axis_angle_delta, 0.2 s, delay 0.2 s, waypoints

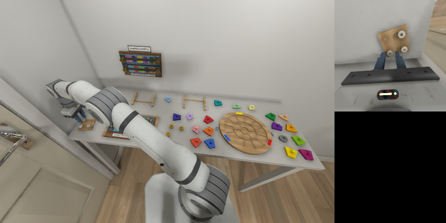R 527 567 859, 2 5 -100, -96 28 0, 28. Base. Camera 1 138 1444, 65 -10 -75, -15 -99 0

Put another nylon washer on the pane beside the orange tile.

position: 0.0 0.0 -1.0; rotation: 0.64 -0.23 -0.73 0.3; gripper: 1.3
base: 0.0 0.0 0.0
